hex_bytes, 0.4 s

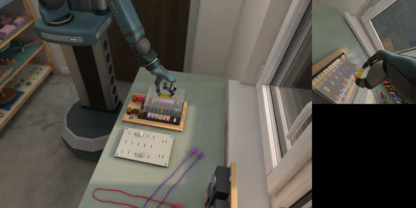R 37 701 710, -6 96 -27, 98 0 -21, 21, tips 15 22 124, 16 71 125, 6 45 63. Base. Camera 1533, 0 73 68, 100 1 0

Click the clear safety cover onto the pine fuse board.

800800800800800800EF18008008008008008008008008007FE8007F9
